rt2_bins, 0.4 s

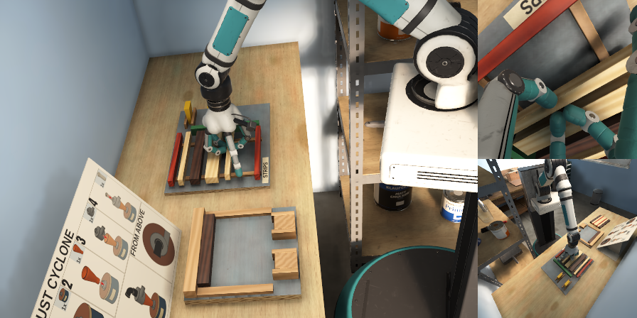R 583 -38 46, 0 0 -100, 97 24 0, 13, tips 0 -14 133, 104 -34 136, 8 12 132, -8 12 132, -107 -34 134. Base. Camera 116 982 985, 30 -69 -66, -95 -28 -14

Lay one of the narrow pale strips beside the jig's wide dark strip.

0 115 164 155 126 123 128 240 128 128 128 128 128 128 128 128 128 129 128 128 131 129 130 128 128 128
